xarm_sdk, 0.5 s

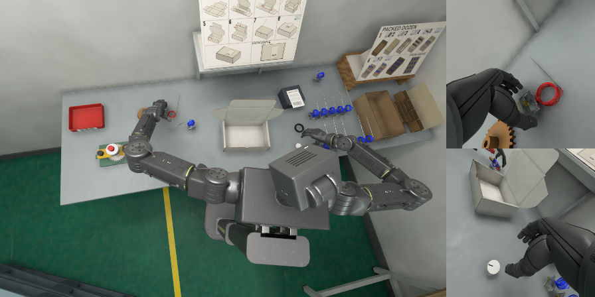R 396 -271 129, 4 13 -99, 61 78 13, 53, tips 12 6 104, 18 72 106, 3 72 105, -10 72 102, -22 73 92. L 513 522 35, 9 0 -100, -100 0 -9, 58, tips 13 -4 105, 18 -75 105, 3 -75 105, -10 -76 102, -23 -77 91. Base. Camera -12 245 1133, 30 -7 -95, 8 -99 9
right.set_servo_cartesian([396.1, -270.8, 129.1, 172.7, -2.8, 142.5])
right.set_gripper_position(555)
right.move_thumb(12.2, 6.5, 104.1)
right.move_index(17.9, 71.6, 105.5)
right.move_middle(3.0, 71.7, 105.1)
right.move_ring(-10.3, 72.3, 102.3)
right.move_little(-22.5, 72.7, 92.3)
left.set_servo_cartesian([513.1, 522.3, 35.2, -175.1, -0.1, -90.2])
left.set_gripper_position(616)
left.move_thumb(12.7, -3.7, 104.7)
left.move_index(17.6, -74.8, 105.2)
left.move_middle(3.4, -74.6, 104.9)
left.move_ring(-10.3, -75.8, 101.9)
left.move_little(-23.2, -76.8, 91.1)
base.move(0.0, 0.0, 0.0)

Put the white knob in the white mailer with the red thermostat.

right.set_servo_cartesian([395.9, -270.6, 129.1, 172.7, -2.8, 142.5])
right.set_gripper_position(556)
right.move_thumb(12.3, 6.8, 104.1)
right.move_index(17.9, 71.8, 105.5)
right.move_middle(3.1, 71.9, 105.1)
right.move_ring(-10.3, 72.5, 102.3)
right.move_little(-23.2, 75.5, 91.0)
left.set_servo_cartesian([511.7, 523.1, 16.5, -175.1, 0.0, -90.1])
left.set_gripper_position(620)
left.move_thumb(12.7, -3.7, 104.6)
left.move_index(17.5, -74.9, 105.1)
left.move_middle(3.4, -74.5, 105.0)
left.move_ring(-10.4, -76.1, 102.0)
left.move_little(-23.2, -76.8, 91.2)
base.move(0.1, -0.1, 0.0)
